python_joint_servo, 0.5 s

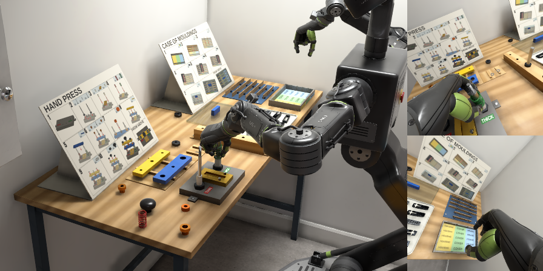R joints 117 98 -84 129 80 -93 48, 342 -419 232, 0 1 -100, 94 -34 0, 27, tips 15 18 125, 15 75 126, 7 44 74, -10 40 66, -21 39 60. L joints 64 87 -72 134 60 -48 64, 398 261 82, 4 -31 -95, -100 -1 -3, 19, tips 15 -30 124, 23 -65 125, 7 -62 125, -10 -43 56, -22 -42 51. Torso joints 340. Base. Camera -184 1580 828, 39 -81 -43, -90 -44 2
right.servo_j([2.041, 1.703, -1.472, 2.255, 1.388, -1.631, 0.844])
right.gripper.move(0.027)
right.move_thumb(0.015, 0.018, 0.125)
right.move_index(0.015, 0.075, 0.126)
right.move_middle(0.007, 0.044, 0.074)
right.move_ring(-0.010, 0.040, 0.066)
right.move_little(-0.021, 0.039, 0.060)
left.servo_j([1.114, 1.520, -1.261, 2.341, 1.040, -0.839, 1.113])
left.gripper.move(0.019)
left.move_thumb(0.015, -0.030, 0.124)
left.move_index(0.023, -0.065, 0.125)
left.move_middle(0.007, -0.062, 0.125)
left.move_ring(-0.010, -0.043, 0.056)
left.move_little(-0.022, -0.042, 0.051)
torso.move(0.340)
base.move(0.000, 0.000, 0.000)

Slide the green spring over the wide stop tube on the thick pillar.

right.move_thumb(0.016, 0.018, 0.125)
right.move_index(0.015, 0.076, 0.126)
right.move_middle(0.006, 0.044, 0.074)
right.move_ring(-0.010, 0.040, 0.065)
right.move_little(-0.021, 0.039, 0.059)
left.servo_j([1.084, 1.517, -1.282, 2.331, 0.992, -0.805, 1.130])
left.gripper.move(0.003)
left.move_thumb(0.016, -0.039, 0.122)
left.move_index(0.022, -0.060, 0.124)
left.move_middle(0.007, -0.060, 0.125)
left.move_ring(-0.010, -0.042, 0.056)
left.move_little(-0.021, -0.041, 0.051)
